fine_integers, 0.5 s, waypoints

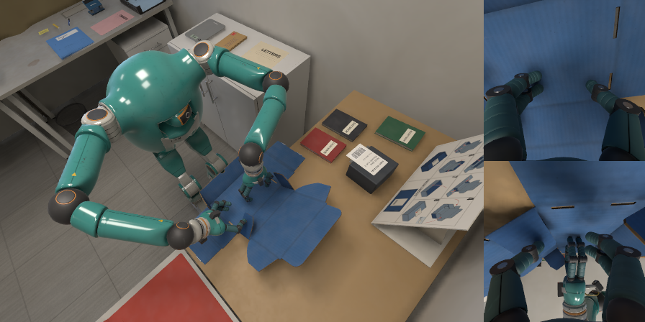R 574 -92 853, -3 71 -70, -100 -4 0, 63, tips 0 -40 146, 12 40 147, -12 40 146. L 552 36 819, 0 -1 -100, 16 99 -1, 67, tips 0 43 146, 12 -42 146, -12 -41 147. Base. Camera 909 -209 1678, -48 28 -83, 67 73 -14
57355,-9225,85292,-17939,17176,7505,6309,0,-4012,14556,1152,3998,14676,-1152,4016,14649,55240,3553,81913,2558,31258,-140,6690,0,4254,14553,1151,-4206,14648,-1152,-4088,14655,0,0,0

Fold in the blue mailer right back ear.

54657,-11568,90684,-18829,16934,6046,5130,0,-3178,14456,1151,3356,14577,-1151,3462,14551,55104,3748,80715,2702,31305,-12,5187,0,3944,14550,1152,-3611,14766,-1151,-4191,14734,4,-12,-1
